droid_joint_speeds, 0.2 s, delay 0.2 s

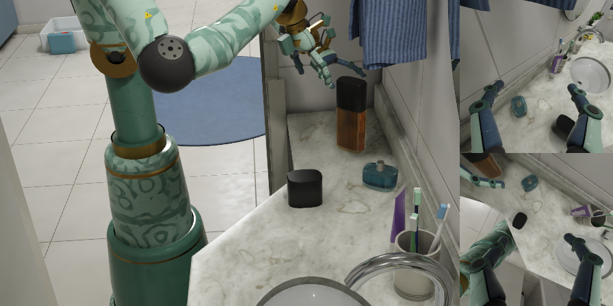R joints 30 46 -39 115 47 -89 103, 378 -170 317, 29 9 -95, 54 -84 8, 64, tips 0 -38 96, 0 37 97. L joints 48 23 -86 72 -144 -2 -68, 456 -50 247, 53 -77 -36, -81 -59 5, 74, tips 0 43 97, 0 -42 97. Torso joints 671. Camera 279 -1229 795, -5 86 -51, 100 1 -9

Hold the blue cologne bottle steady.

[-0.21, -0.22, 0.00, 0.22, -0.55, -0.07, 0.76, 0.20, 0.000, 0.000, 0.000, 0.000, 0.000, 0.000, -0.85, -0.33, 1.34, 0.05, -0.28, 0.39, -0.74, 0.11, 0.000, 0.000, 0.000, 0.000, 0.000, 0.000, 0.000]
